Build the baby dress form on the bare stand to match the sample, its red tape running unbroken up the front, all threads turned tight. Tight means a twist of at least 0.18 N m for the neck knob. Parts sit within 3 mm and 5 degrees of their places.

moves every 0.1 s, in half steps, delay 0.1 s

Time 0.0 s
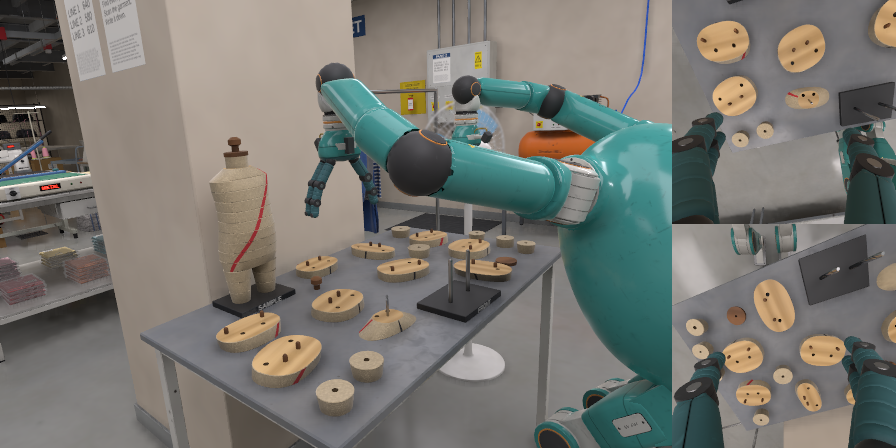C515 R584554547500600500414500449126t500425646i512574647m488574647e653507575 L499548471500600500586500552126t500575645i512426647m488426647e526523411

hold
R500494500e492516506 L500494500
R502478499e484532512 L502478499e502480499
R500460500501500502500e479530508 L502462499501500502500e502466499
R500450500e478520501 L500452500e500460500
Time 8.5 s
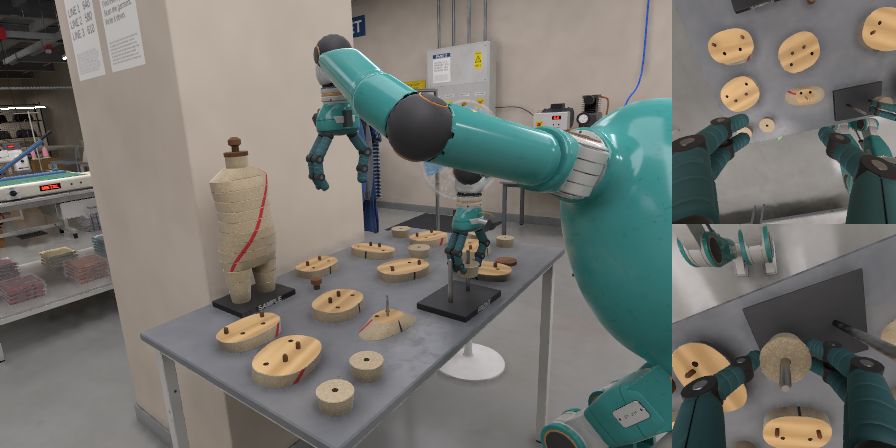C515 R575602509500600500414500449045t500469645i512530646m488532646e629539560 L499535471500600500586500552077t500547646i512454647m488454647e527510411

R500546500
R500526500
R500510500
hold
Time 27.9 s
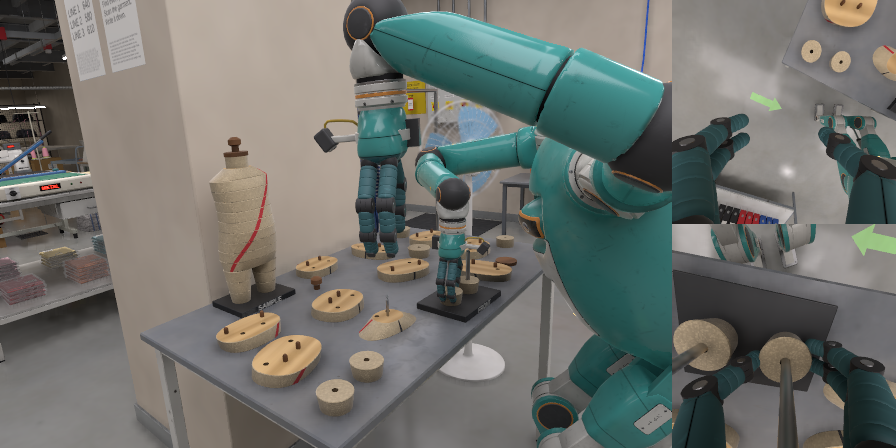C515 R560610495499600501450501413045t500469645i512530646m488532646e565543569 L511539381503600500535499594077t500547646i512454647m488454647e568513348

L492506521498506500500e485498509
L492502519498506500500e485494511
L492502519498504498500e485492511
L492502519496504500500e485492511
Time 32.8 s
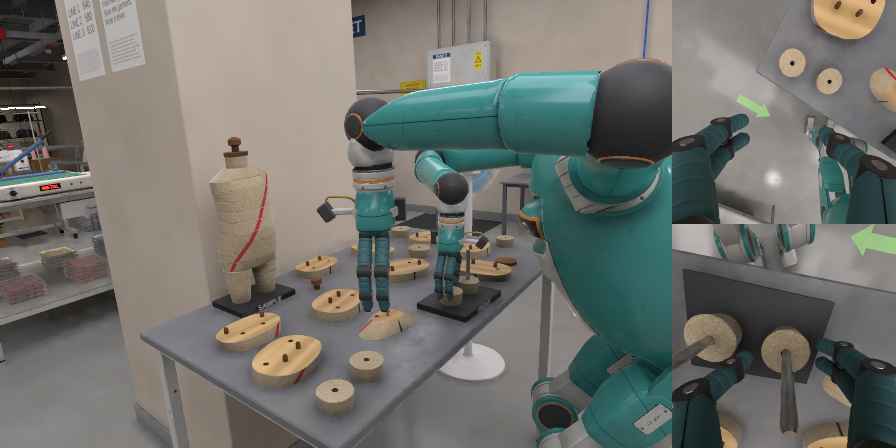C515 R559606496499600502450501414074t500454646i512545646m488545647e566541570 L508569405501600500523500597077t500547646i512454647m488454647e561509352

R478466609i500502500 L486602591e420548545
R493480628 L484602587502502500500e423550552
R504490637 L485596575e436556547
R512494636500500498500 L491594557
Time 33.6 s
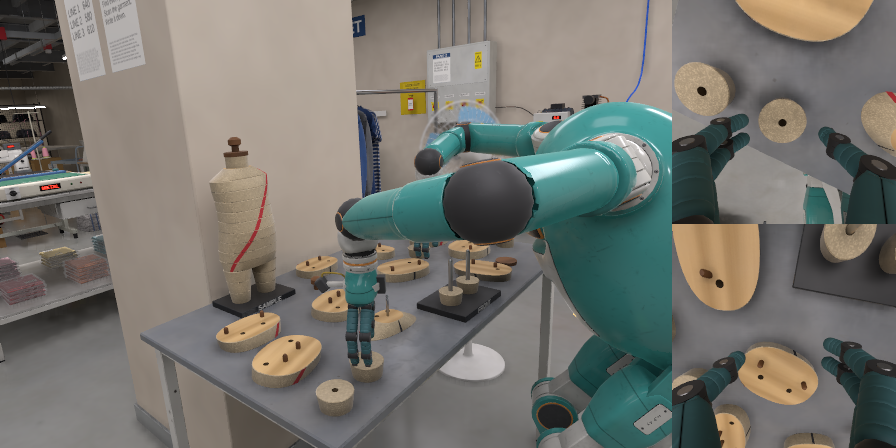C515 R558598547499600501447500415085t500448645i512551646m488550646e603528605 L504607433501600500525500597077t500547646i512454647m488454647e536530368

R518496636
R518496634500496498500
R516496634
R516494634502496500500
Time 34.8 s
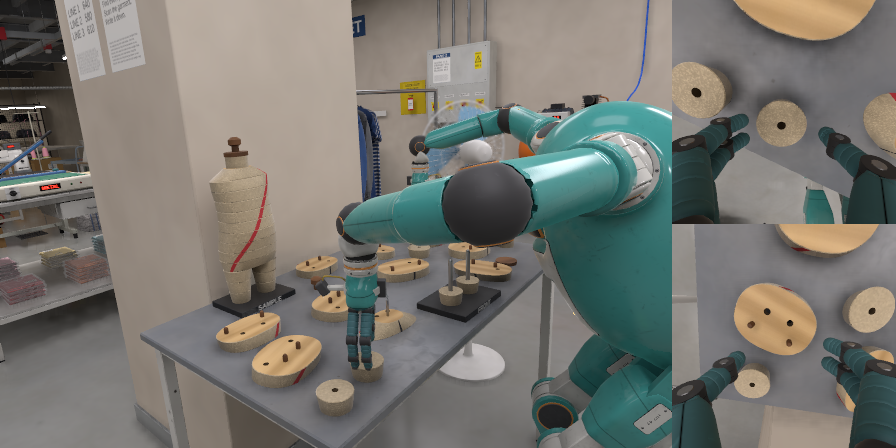C515 R570595634500600499454499411085t500448645i512551646m488550646e639519611 L504608433500600500525500597077t500547646i512454647m488454647e536530368

R509496579502496500500
R508500551
R504500524
hold
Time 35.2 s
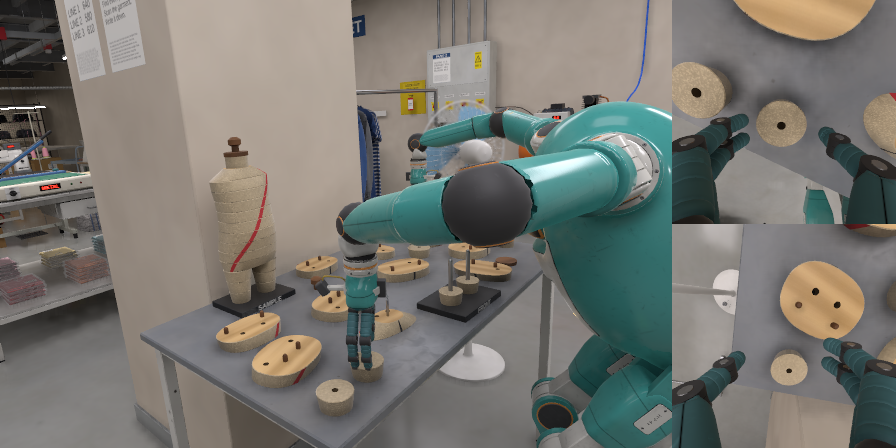C515 R572594652500600499455500411085t500448645i512551646m488550646e633521612 L504608433500600500525500597077t500547646i512454647m488454647e536530368

hold
hold
hold
L500518498t500495500i500505500m500505500
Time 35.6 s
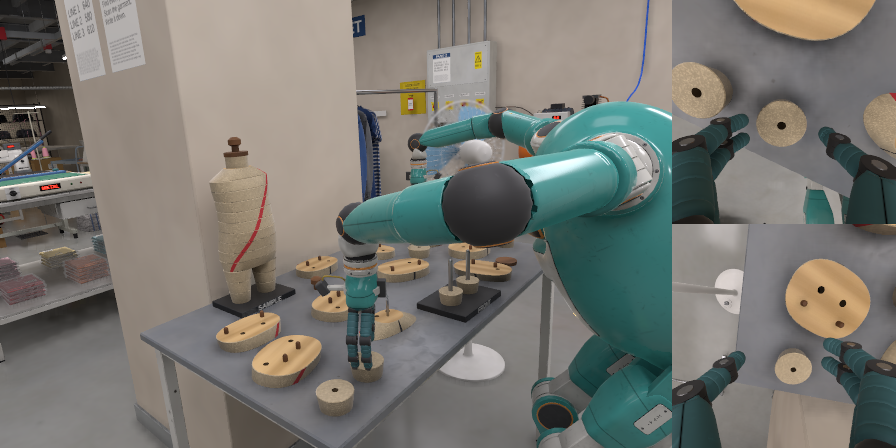C515 R572594653501600500455500411085t500448645i512551646m488550646e633521612 L504608433500600500525500597077t500547646i512454647m488454647e536530368

L500534498
L500538498i500505500m500505500
L500528500t500496500i500505500m500505500
L500516500t500496500i500505500m500505500
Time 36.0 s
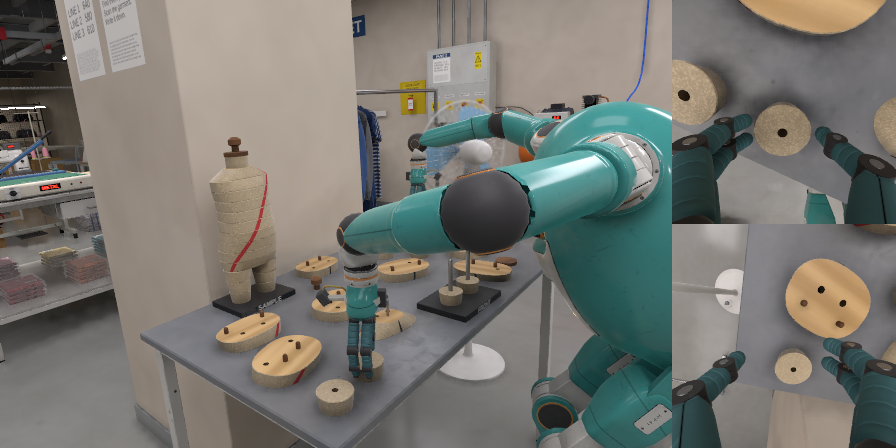C515 R572594653501600500455500411085t500448645i512551646m488550646e633521612 L504614433501600500525500597068t500543646i512458647m488458647e536532369

L500506500t500495500i500505500m500505500
Lt500495500i500505500m500505500
Lt500495500i500505500m500505500
Lt500495500i500505500m500505500
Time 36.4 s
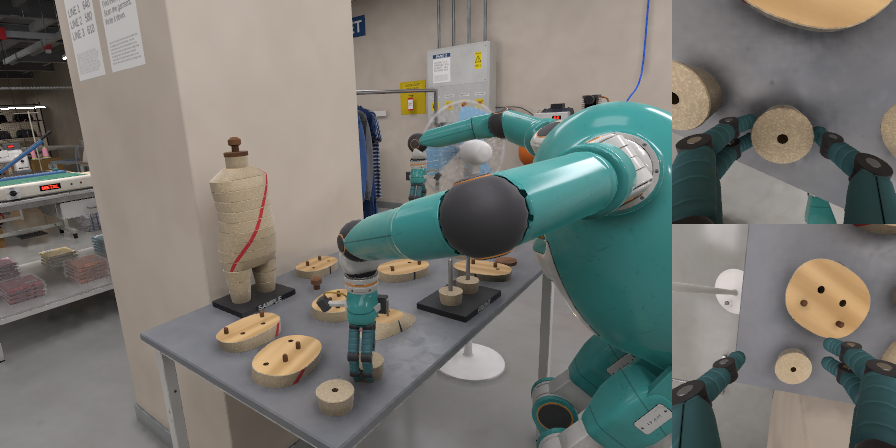C515 R572594653501600500455500411085t500448645i512551646m488550646e633521612 L504616433500600500525500597059t500539646i512463647m488462647e535533369

Lt500499500i500501500m500501500
Lt500493498i500504499m500504499
L500496500t500487497i500509498m500509498
L504482504t500482496i500513498m500513498
L509464513i500513498m500513498
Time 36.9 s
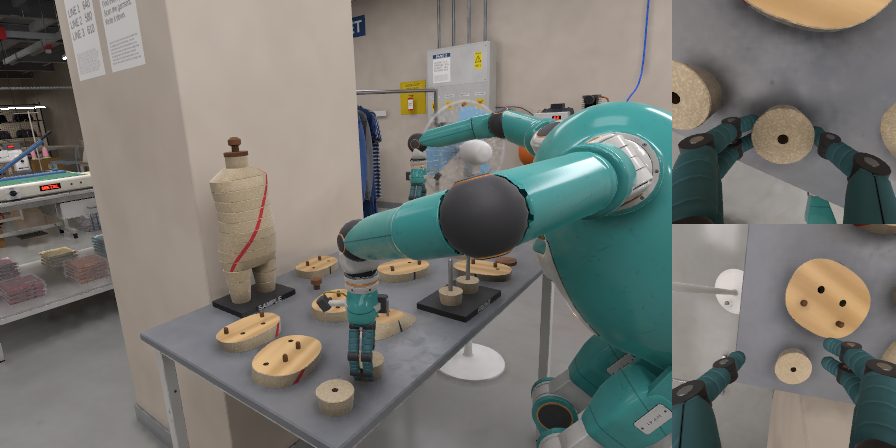C515 R572594653501600500455500411085t500448645i512551646m488550646e633521612 L504615433500600500525500597054t500536645i512465646m488465646e535533369

L527448536t500483497i500514498m500514498
L545438562t500483496
L561438582
L568444590500498500500e463494557
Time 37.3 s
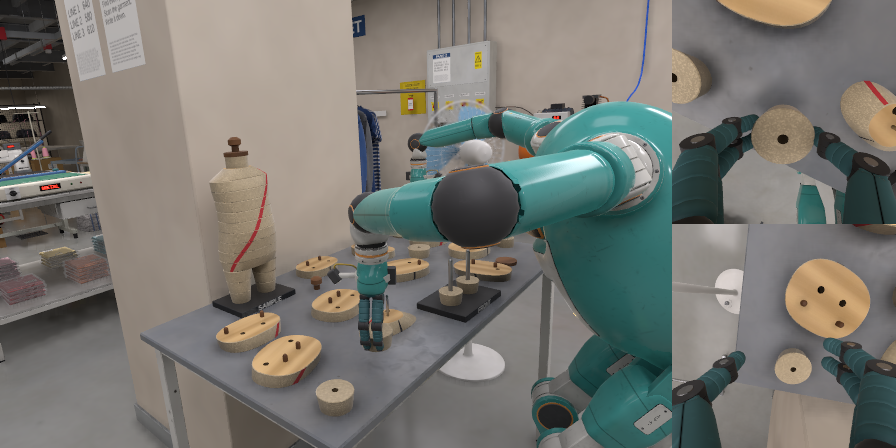C515 R572594653501600500455500411085t500448645i512551646m488550646e633521612 L511603443500600501524499597052t500535645i512466646m488465646e534531371

L572452595e458498571
L572454597e455500584
R500502500 L574458597500498498500e455502597
L572456597e461498607
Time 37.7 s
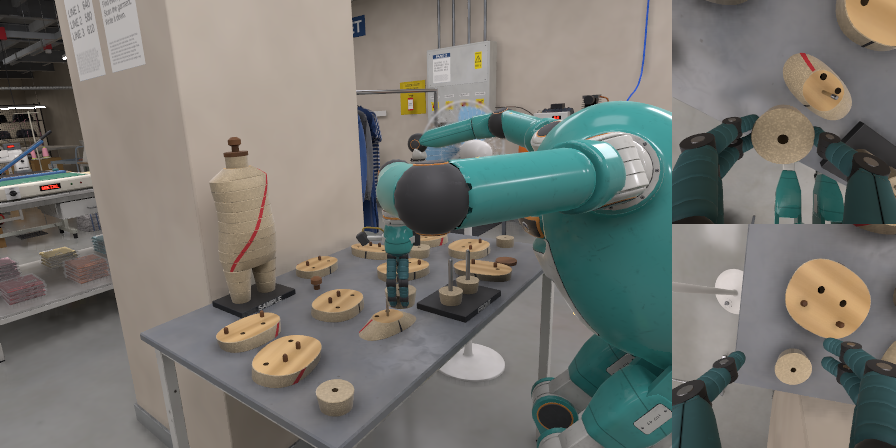C515 R572595652501600500455500411085t500448645i512551646m488550646e633521612 L526593463500600501523500597052t500535645i512466647m488465646e525530386

L574456599e468492616
L574460599500498500500
L574462597
L574466595
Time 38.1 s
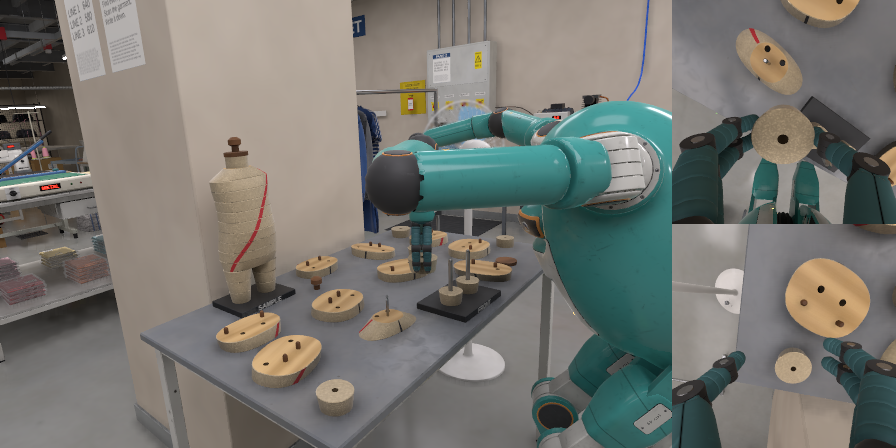C515 R572594653501600500455500411085t500448645i512551646m488550646e633521612 L542584484500600500522500598052t500535645i512466647m488465646e518529410

L569470586
L560478573500498500500
L545486556
L531492537
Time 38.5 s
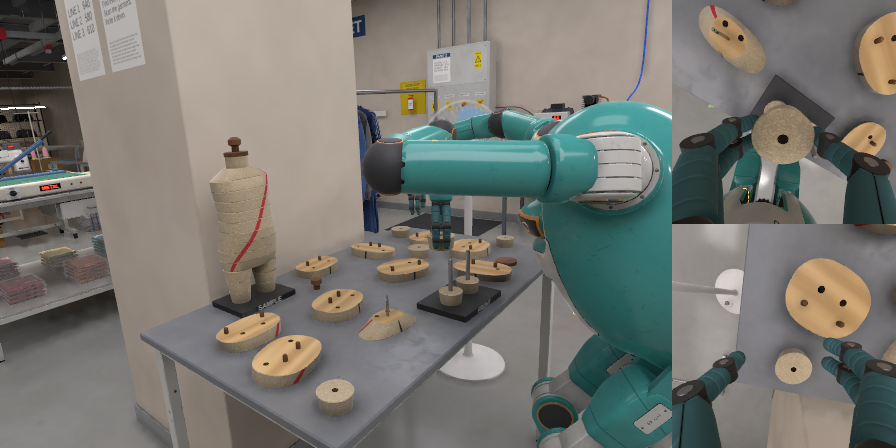C515 R572594653501600500455500411085t500448645i512551646m488550646e633521612 L555579500500600500521500598052t500535645i512466647m488465646e519526435

L515496517
hold
L500500500
L500500500
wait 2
B499498502
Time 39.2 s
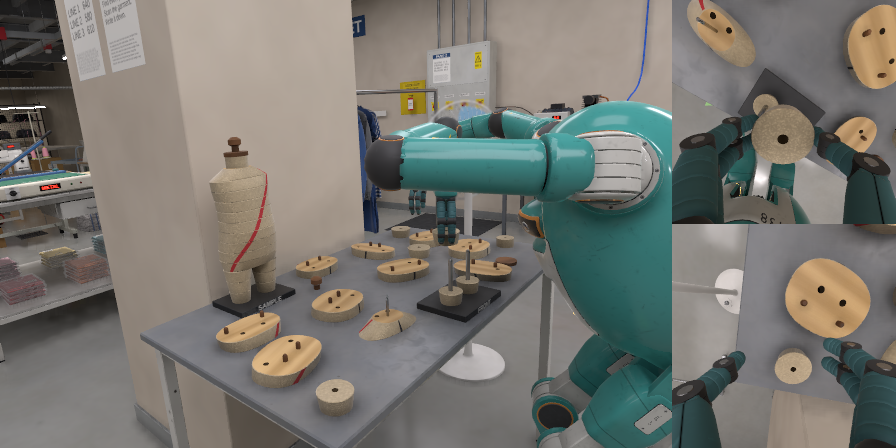C515 R572594653501600500455500411085t500448645i512551646m488550646e633521612 L559577505500600500521500598052t500535645i512466647m488465646e520525442

B496493508
B492485517
B488477526
L504498502500500500500 B486472532
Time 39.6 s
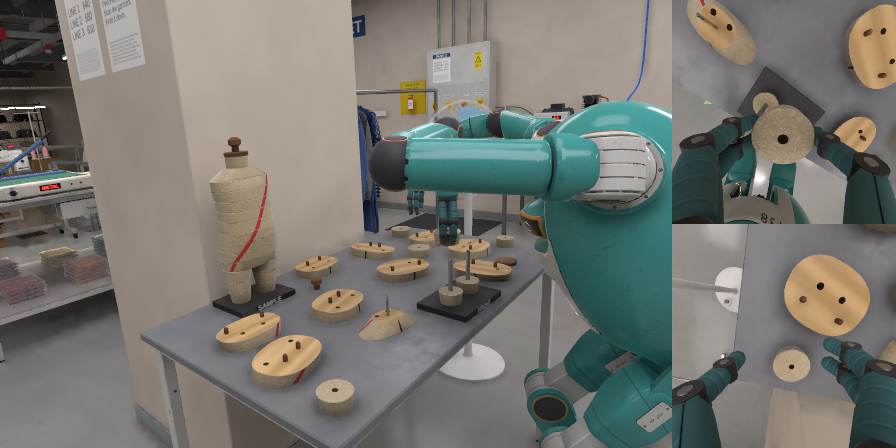C515 R570594653501600500457501409085t500448645i512551646m488550646e632521614 L560578505500600500519500598052t500535645i512466647m488465646e523526441

L502500502 B484468536
B483467538
B484469537
B486472533
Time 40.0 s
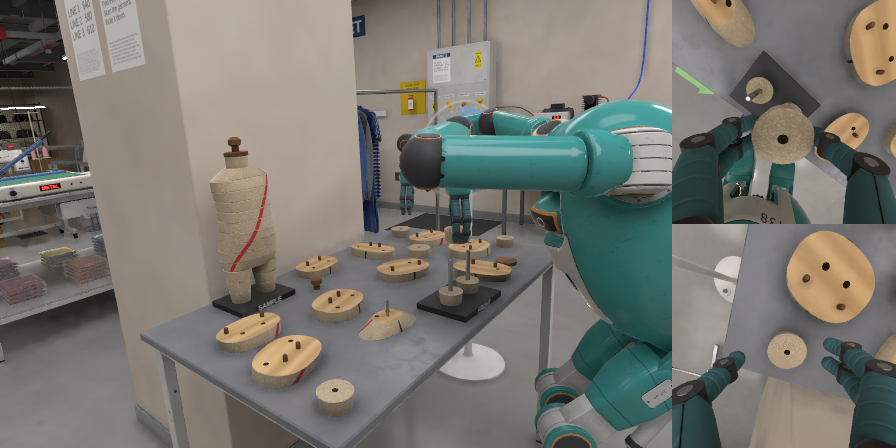C515 R562594656501600500467500406085t500448645i512551646m488550646e627521623 L568578508500600500508500600052t500535645i512466647m488465646e537526440

B488477527
B492484519
B496492510
hold
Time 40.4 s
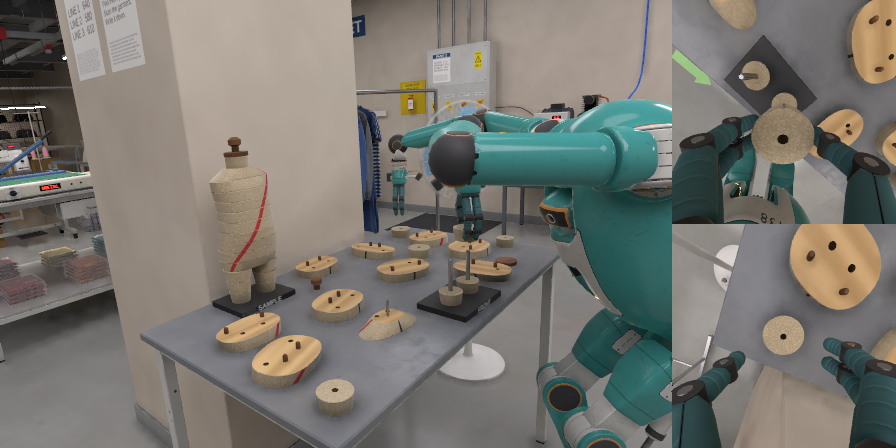C515 R555594657501600500475500403085t500448645i512551646m488550646e623521629 L573578510500600500500500600052t500535645i512466647m488465646e548526439

hold
hold
hold
hold
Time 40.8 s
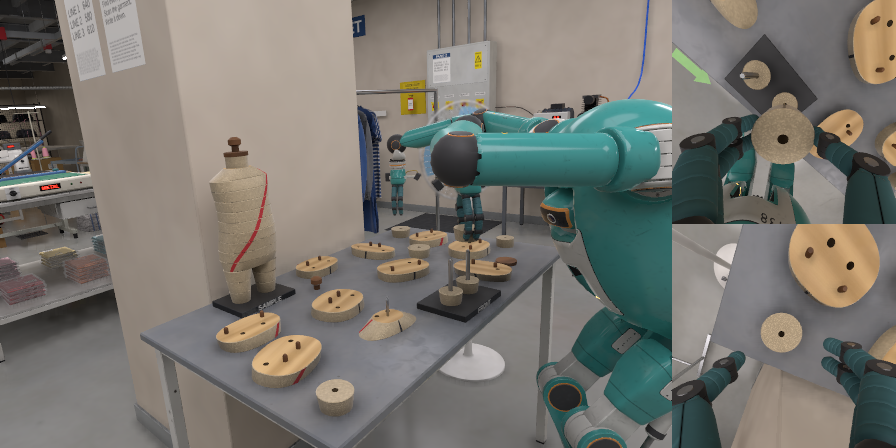C515 R554594656501600500476500403085t500448645i512551646m488550646e622521630 L573578510500600500500500600052t500535645i512466647m488465646e548526439

hold
L500502500
L502512501501500498500
L504524501
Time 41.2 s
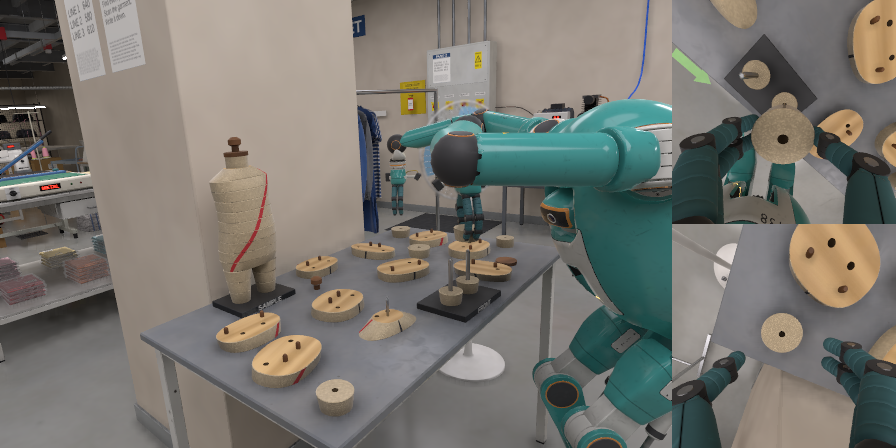C515 R554594657500600500476500403085t500448645i512551646m488550646e622521630 L573578510500600500500500600052t500535645i512466647m488465646e549526439

L504530501501500498500
L503528503501500498500
L501522503501500498500
L500524500
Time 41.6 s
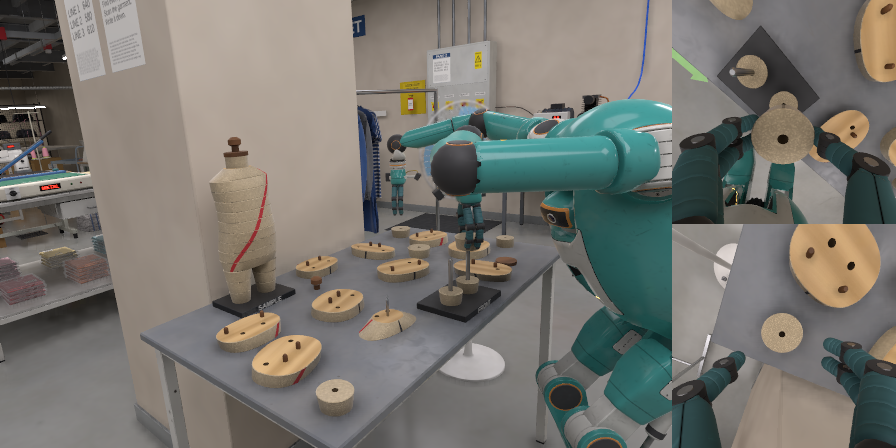C515 R554594657501600500476500403085t500448645i512551646m488550646e622521630 L574583510501600501500499600052t500535645i512466647m488465646e548529439

L500544500
L500566500
L500576500
L500574500
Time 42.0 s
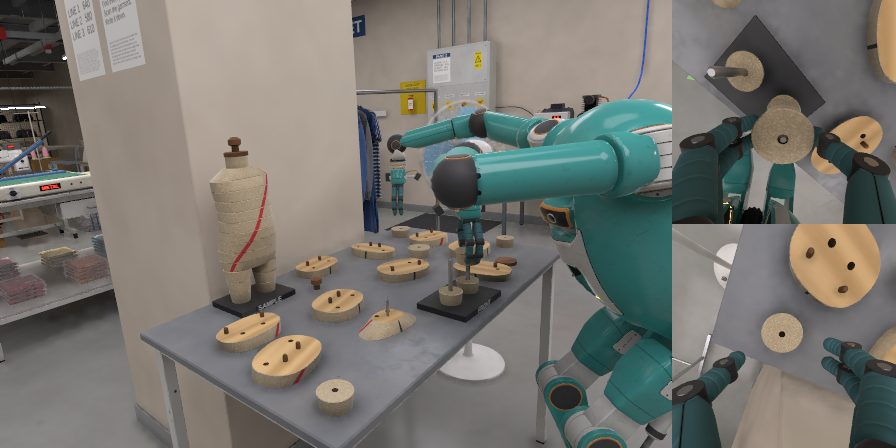C515 R554594657500600500476500403085t500448645i512551646m488550646e622521630 L574593510502600501500499600052t500535645i512466647m488465647e548535439

L500552500
L500528500
L500510500
L500504500
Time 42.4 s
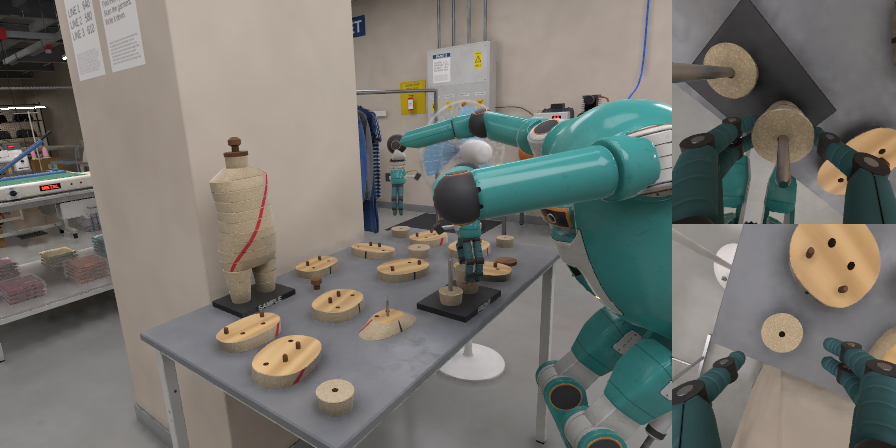C515 R554594657501600500476500403085t500448645i512551646m488550646e622521630 L574604510502600501500499600052t500535645i512466646m488465646e549542439

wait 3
L500500500t500492499i500507499m500507499
L500498500t500501500i500501500m500501500
Lt500501500i500499500m500499500
Lt500502500i500497500m500497500
Lt500503500i500496500m500496500
L498496499t500508500i500492500m500492500
L497482497t500510500i500490500m500491500
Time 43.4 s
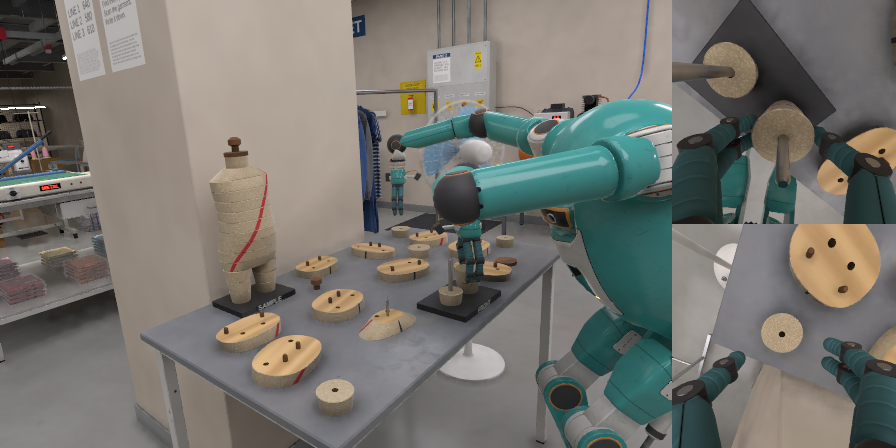C515 R554594657501600500476500403085t500448645i512551646m488550646e622521630 L574604511502600501500499600058t500538645i512463647m488463647e549542439

L492468491500498500500
L474460469500496500500
L451460443500494500500
L430470422500492500500
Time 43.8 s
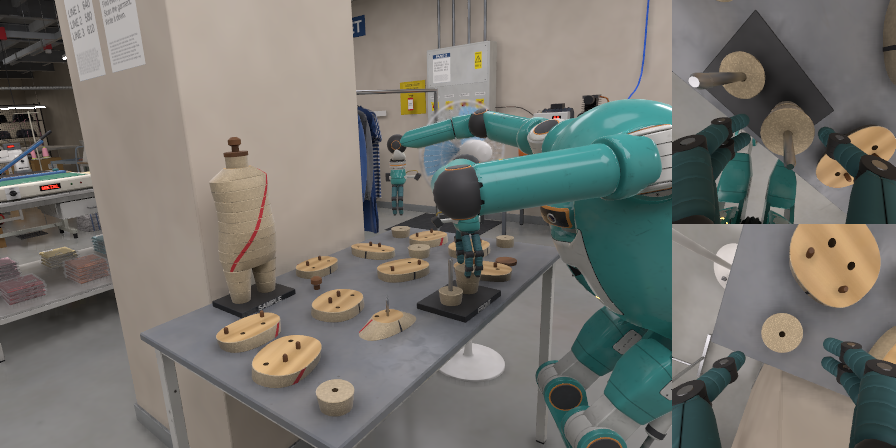C515 R554594657500600500476500403085t500448645i512551646m488550646e622521630 L571598508502600501498499600076t500547645i512454647m488454647e549539435

L419486412
L413498408500496500500
L412502407e526484410
L414504406497500501500
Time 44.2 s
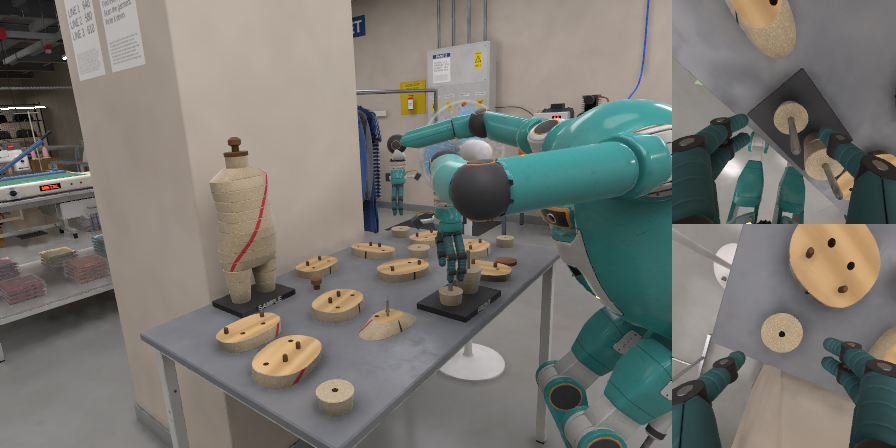C515 R554594657500600500476500403085t500448645i512551646m488550646e622521630 L555594489502600501494499600077t500548645i512453647m488454647e551535414

L417506405
L417506403499502502500
L417506403
L420506402499502502500
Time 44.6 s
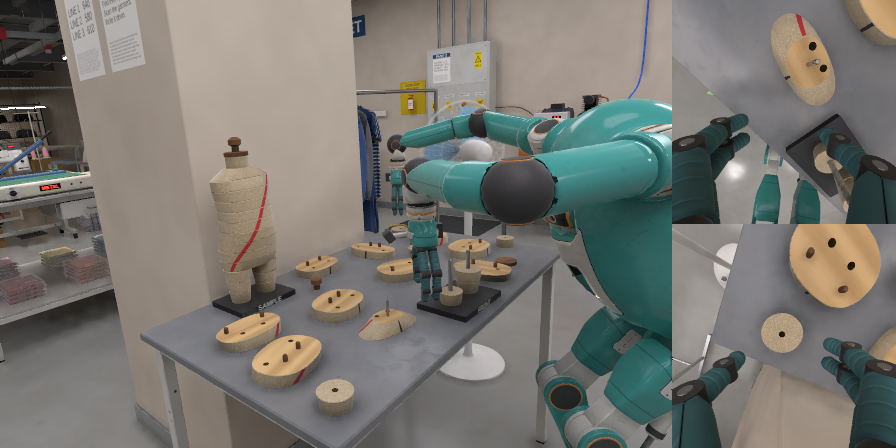C515 R554594657501600500476500403085t500448645i512551646m488550646e622521630 L536596469501600501494499600077t500548645i512453647m488454647e558533397

L420506402
L419508403499504502500
L419508403
L420508402e508494488
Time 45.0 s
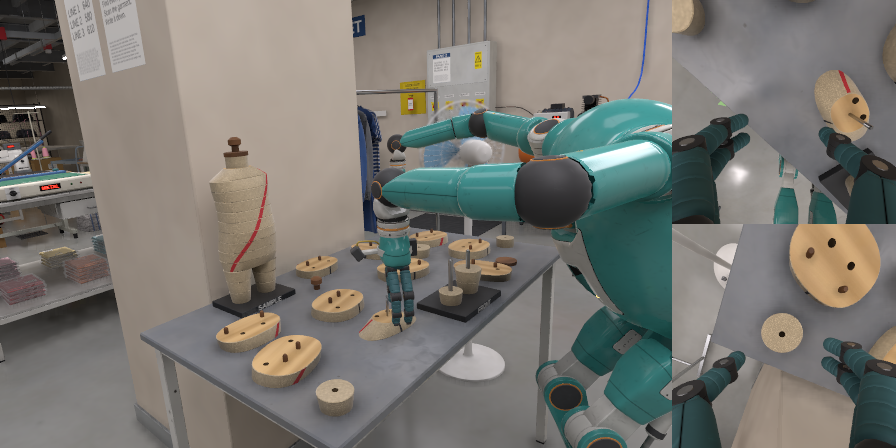C515 R554594657500600500476500403085t500448645i512551646m488550646e622521630 L519597448501600501496499600077t500548645i512453647m488454647e564532388

L420508402497502501500
L420510402
L422518407499504502500
L431528418
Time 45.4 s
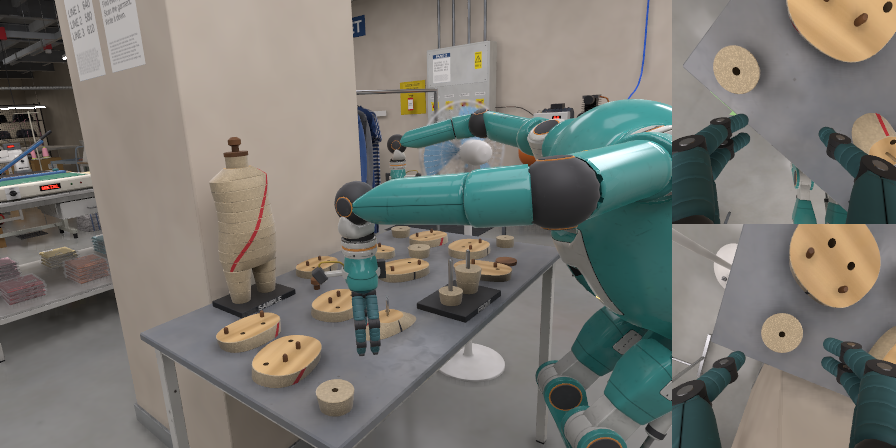C515 R554594657500600500476500403085t500448645i512551646m488550646e622521630 L502599426501600500497500600077t500548645i512453647m488454647e564532387

L444536432
L463536457
L481532481
L493520496
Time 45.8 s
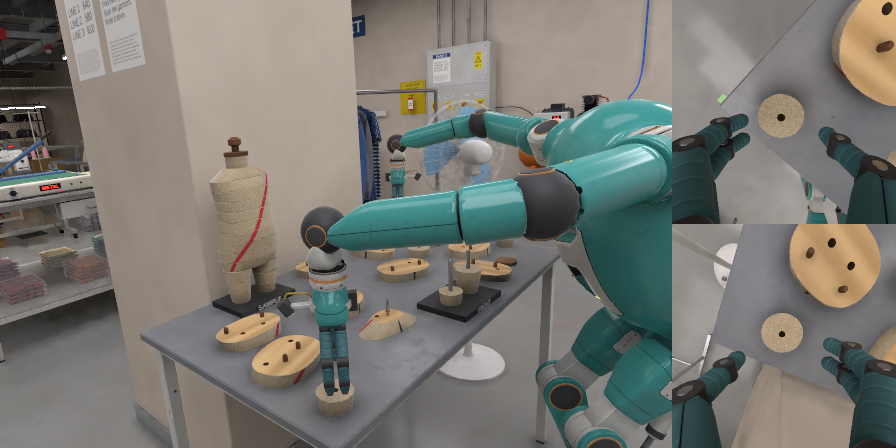C515 R554594657501600500476500403085t500448645i512551646m488550646e622521630 L490606412501600500499500600077t500548645i512453647m488454647e561537392

hold
hold
hold
hold
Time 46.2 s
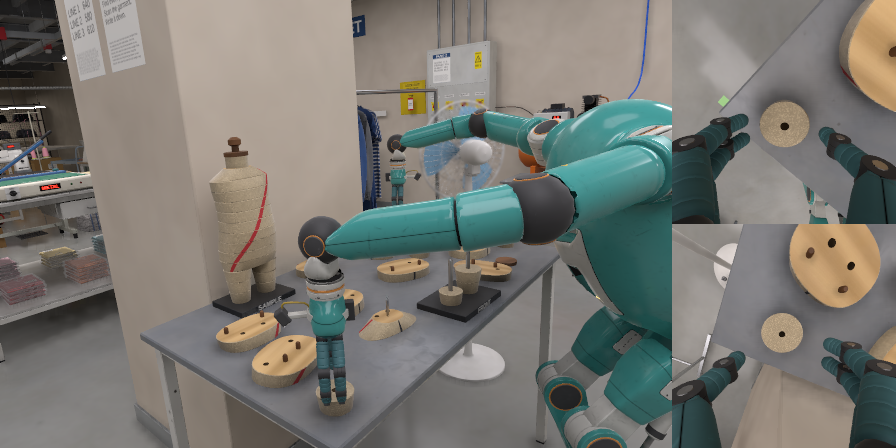C515 R554594657500600500476500403085t500448645i512551646m488550646e622521630 L489608411500600500499500600077t500548645i512453647m488454647e561538393

R502514501 L502510501t500495500i500505500m500505500
R504528501 L502522501
R504548501 L501530503t500495500i500505500m500505500
R503560503500498500500 L500530500t500495500i500505500m500505500
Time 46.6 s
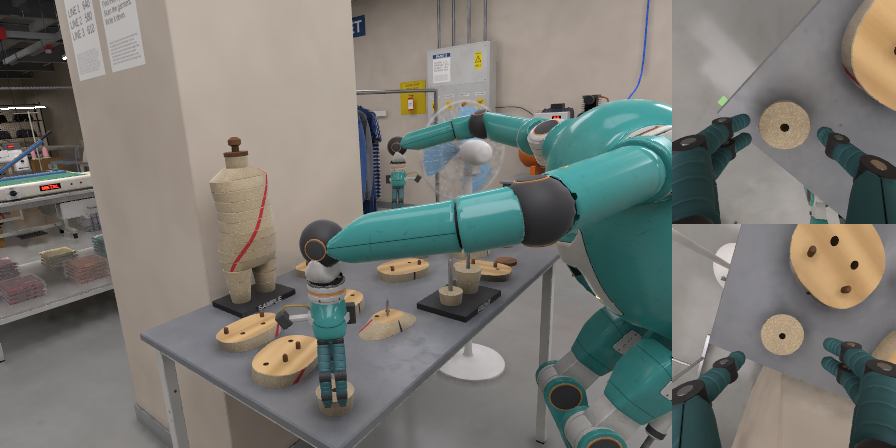C515 R555597657501600500476500403085t500448645i512551646m488550646e622522630 L489610411500600500499500600071t500544645i512456647m488457647e561539393

R503552503 L500526500t500495500i500505500m500505500
R502534501 L500518500t500495500i500505500m500505500
R502516501 Lt500495500i500505500m500505500
Lt500495500i500505500m500505500
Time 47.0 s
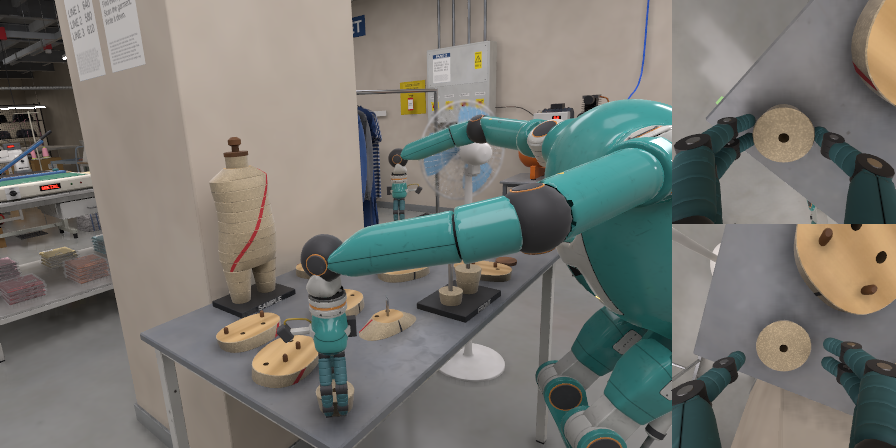C515 R555607657501600500476500403085t500448645i512551646m488550646e621526630 L489616411500600500499500600060t500539645i512462647m488462647e561542394

R500500500 Lt500499500i500505500m500505500
Lt500499500i500501500m500501500
Lt500492499i500504499m500505499
Lt500485497i500508498m500509498
Lt500481496i500512498m500513498
L500498500t500483496i500512498m500513498
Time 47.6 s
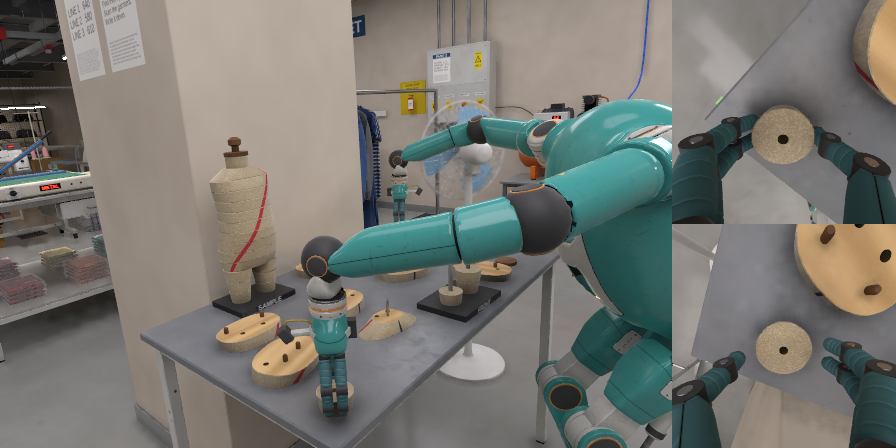C515 R555608657501600500476500403085t500448645i512551646m488550646e621526630 L489616411500600500499500600054t500536646i512465646m488465647e561542394

L505482506t500482496i500514498m500514498
L512464514t500483496
L532446539
L553440565
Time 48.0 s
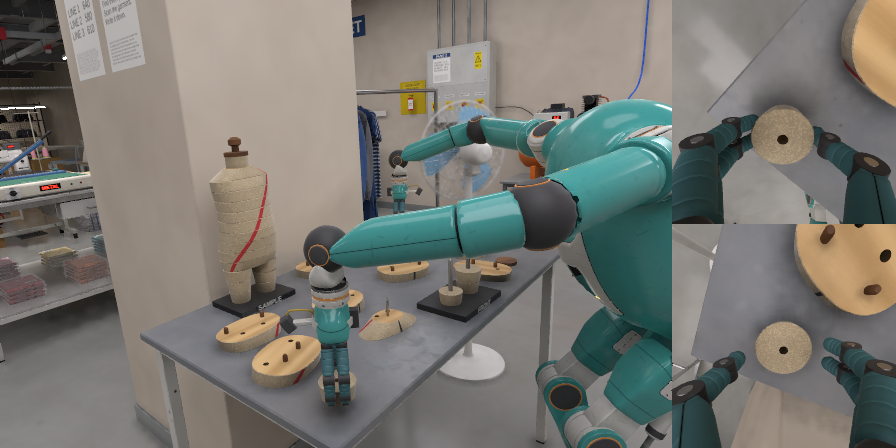C515 R555608657501600500476500403085t500448645i512551646m488550646e621526630 L491611413500600500499500600053t500535645i512465646m488465647e561540392

L571444583
L580452592
L585456598
L584460600e496476505
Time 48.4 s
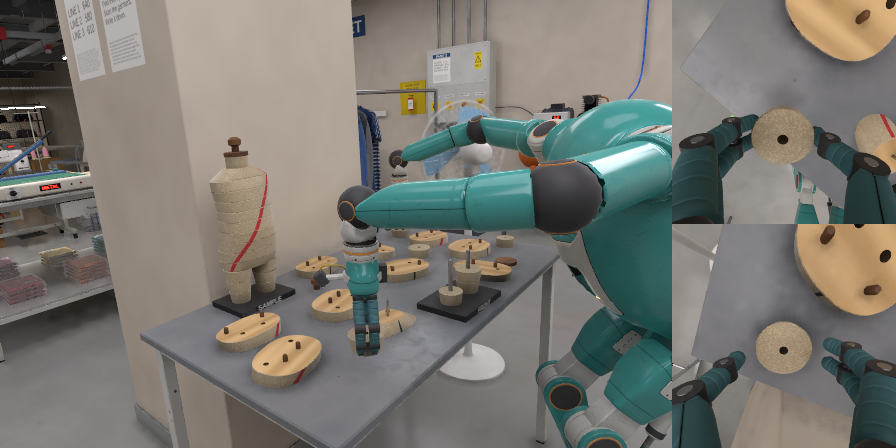C515 R556608657501600500476500403085t500448645i512551646m488550646e621526630 L506599431499600499499501600053t500535645i512466646m488465647e565533386

L584462602501502498500
L584462600
L584464600
L584462600
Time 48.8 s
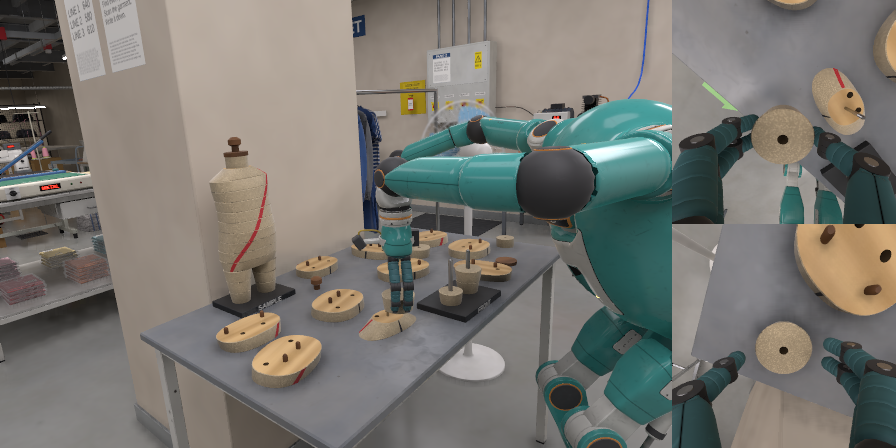C515 R555608657501600500476500403085t500448645i512551646m488550646e621526630 L524591453499600499500501600053t500535645i512466646m488465647e564529388

L584464600
L582464599
L584468600e464484575
L582472599
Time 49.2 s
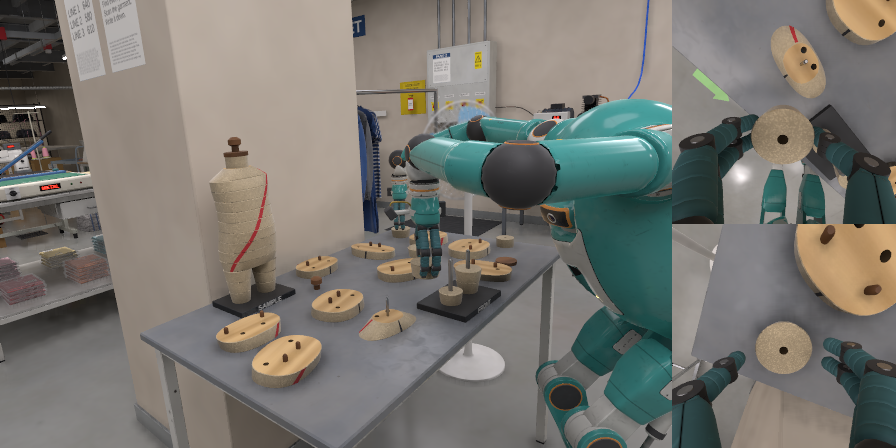C515 R556608657501600500476500403085t500448645i512551646m488550646e621526630 L540584472499600500500500600053t500535645i512466646m488465647e557527399

L578482592
L567494582
L546512554
L523522528
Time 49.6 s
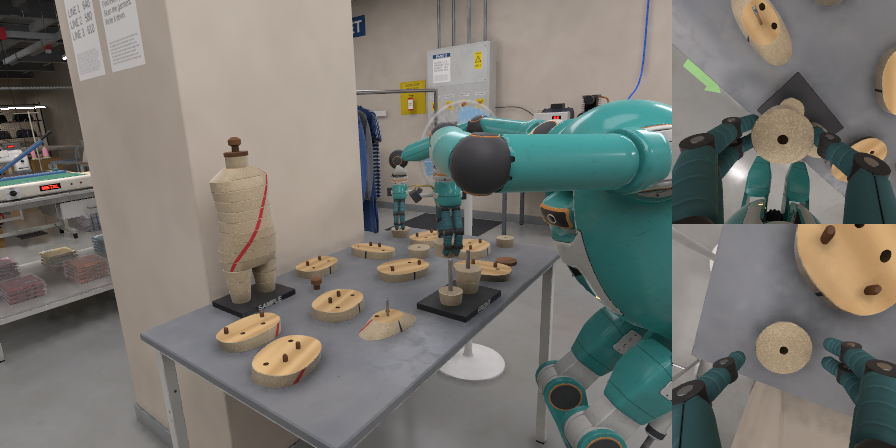C515 R556608657501600500476500403085t500448645i512551646m488550646e621526630 L557580493499600500500500600053t500535645i512466646m488465647e551525417

L508518509
L501506503
hold
L500500500
hold
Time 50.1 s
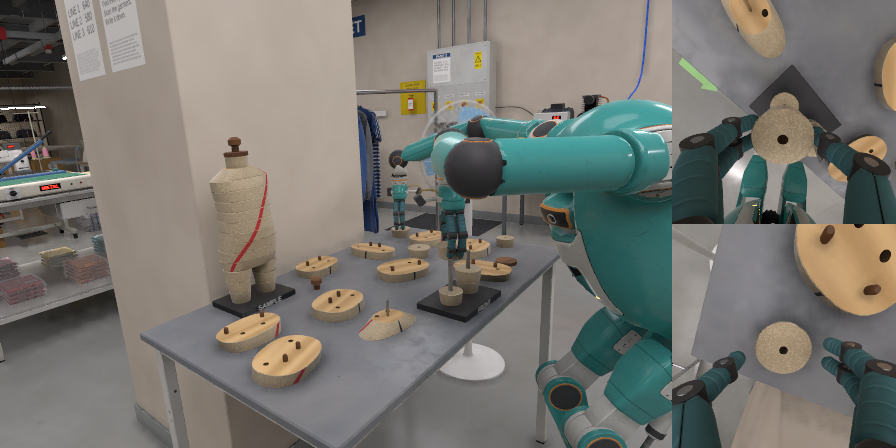C515 R555608657501600500476500403085t500448645i512551646m488550646e621526630 L559583495500600500500500600053t500535645i512466646m488465647e550527421

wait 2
L499504502
L497508501499500497500
L497512501
L500520500
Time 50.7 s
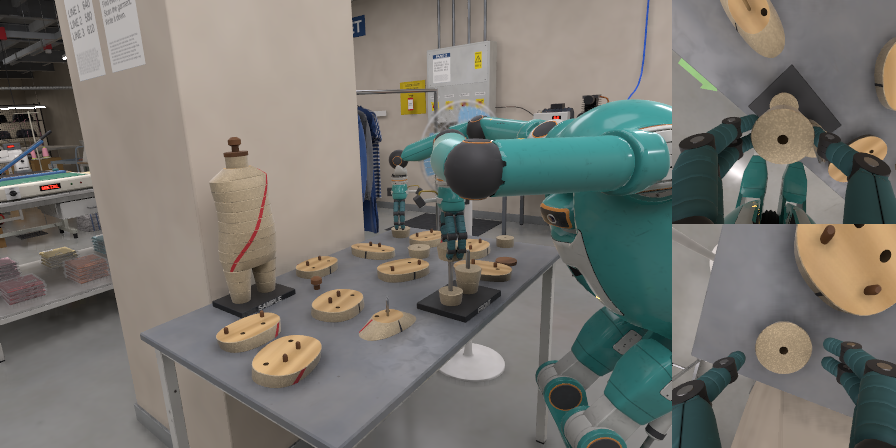C515 R556608657501600500476500403085t500448645i512551646m488550646e621526630 L559584495500600500500500600053t500535645i512466646m488465647e550528421

L500544500
L500566500
L500576500
L500572500
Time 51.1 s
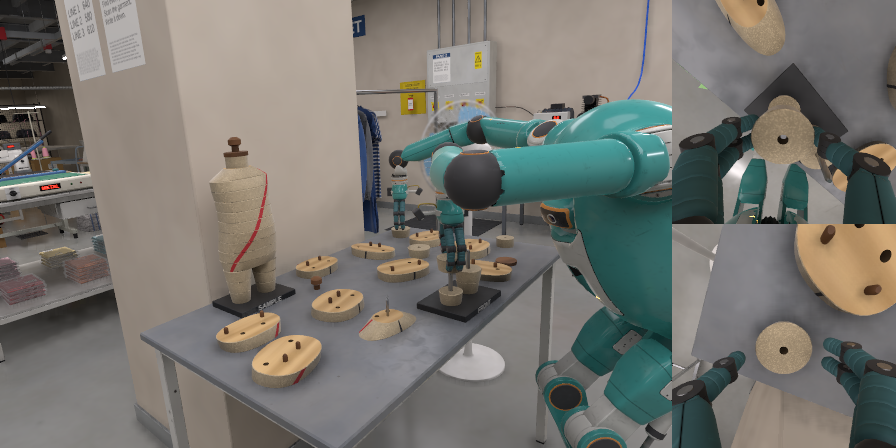C515 R556608657501600500476500403085t500448645i512551646m488550646e621526630 L559593495501600499500501600053t500535645i512466646m488465647e550533421

L500552500
L500528500e501510496
L501512498
hold
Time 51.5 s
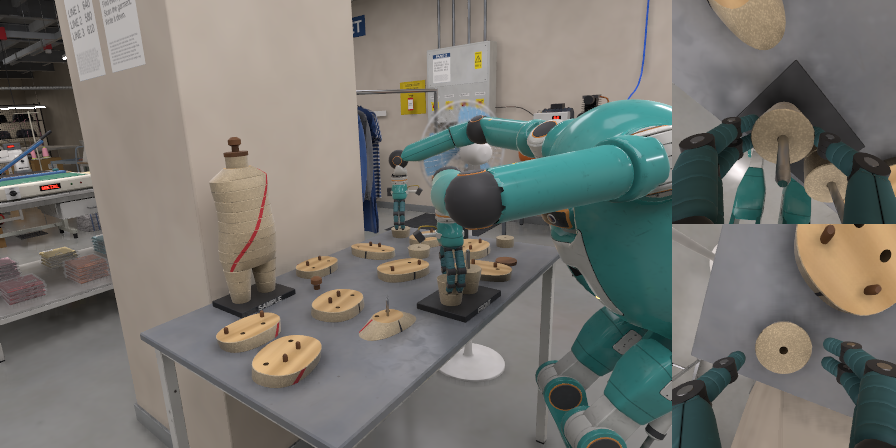C515 R555608657501600500476500403085t500448645i512551646m488550646e621526630 L559604495501600500500500600053t500535645i512466646m488465647e550540421

hold
hold
hold
R500510500500502500500t500507500i500494500m500495500 L500502500t500491499i500507499m500507499
R500522500 L501500498t500499500i500501500m500501500
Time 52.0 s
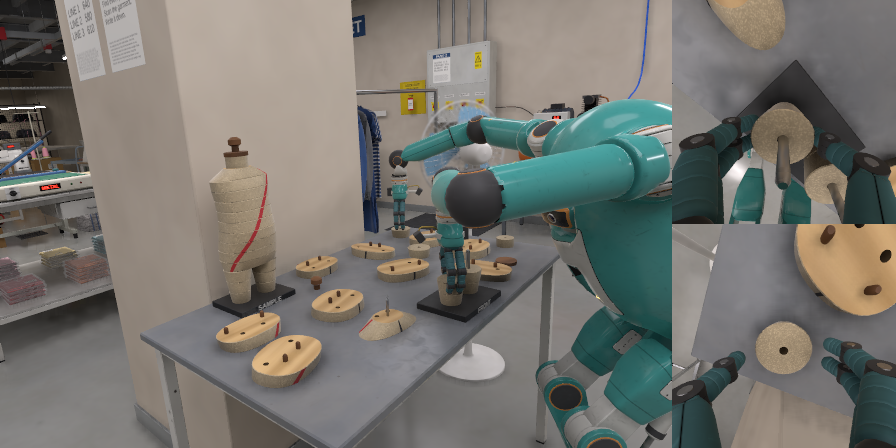C515 R556608657501600500476500403085t500448645i512551646m488550646e621526630 L559604495501600500500500600053t500535645i512466646m488465647e550539421

R500530500500502500500m500495500 L501498498t500502500i500499500m500499500
R498532499t500502500i500494500m500495500 Lt500502500i500497500m500497500
R498526499i500495500m500495500 L500500500t500503500i500496500m500496500
R500518500t500501500i500495500m500495500 L500498500t500507500i500492500m500492500
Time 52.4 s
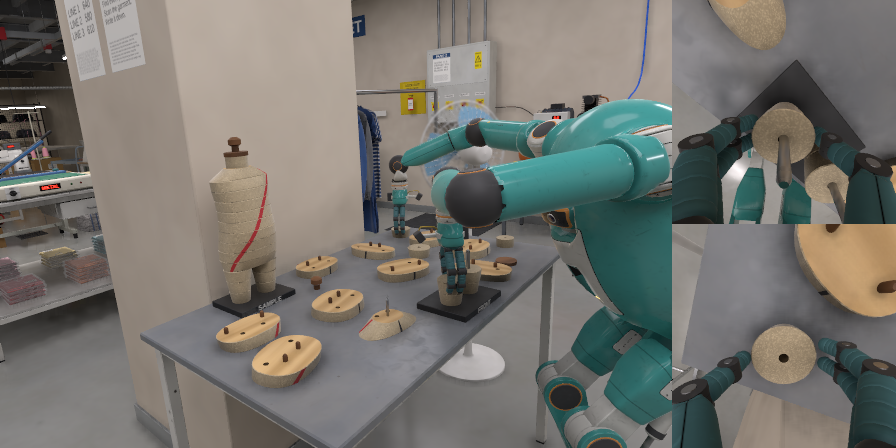C515 R555613657501600500475500403074t500455645i512545646m488545646e620529630 L559604495501600500500500600057t500538645i512464647m488464647e550539421

Rt500502500i500495500m500495500 L497484501t500516500i500485500m500485500
R500502500t500505500i500495500m500495500 L489468503t500522500i500478500m500478500
Rt500505500i500495500m500495500 L463458510499494502500t500522500i500478500m500476500
Rt500505500i500495500m500495500 L433458519500486500500i500482499
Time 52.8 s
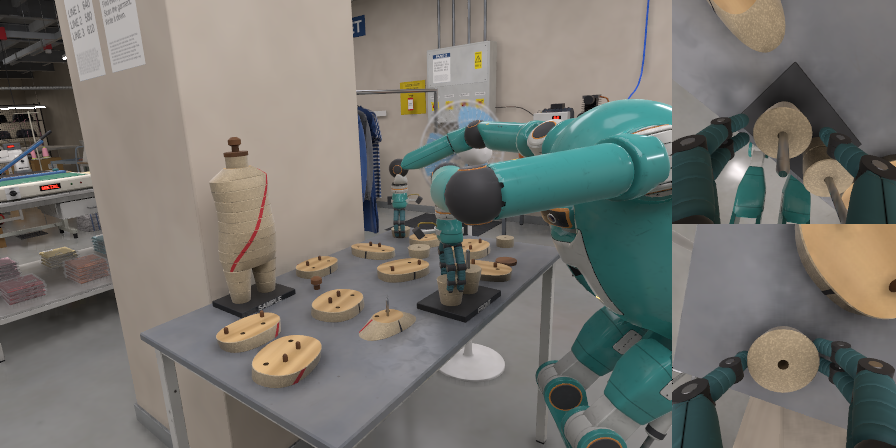C515 R555616657500600500475500403065t500456645i512539646m488539646e619530630 L558601495501600500500500600086t500552646i512450647m488449647e550537421

Rt500501500i500499500m500499500 L408466528500482500500t500510499
Rt500507500i500496500m500495500 L392480531502480501500t500506500i500495500
Rt500514498i500491499m500490499 L385490533501478503500t500504500
R500498500t500519497i500487498m500487498 L385494533499478502500t500501500
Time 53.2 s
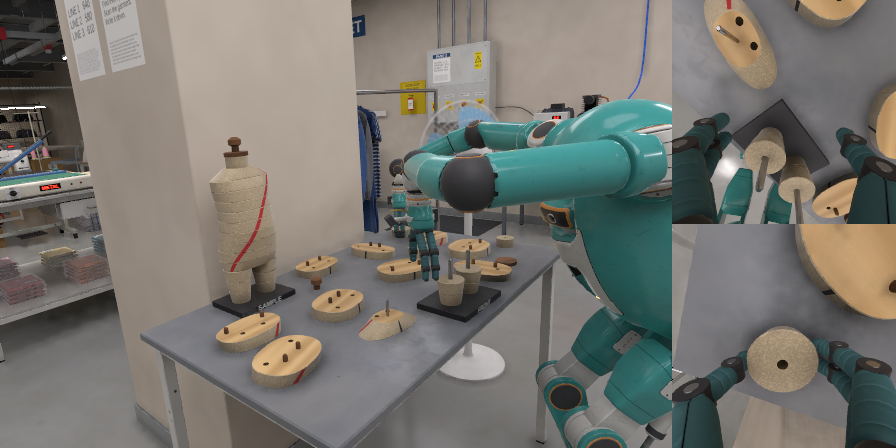C515 R555616657500600500475500403063t500457646i512537646m488538647e619530630 L543594500501600499489501599117t500567645i512433646m488433647e549534426

R502484494t500517497m500487498 L399494529499482502500t500499500
R503466482t500518497i500486498m500485498 L417498524501484503500
R505450449 L438498518501488503500
R509444417 L457500512501492503500
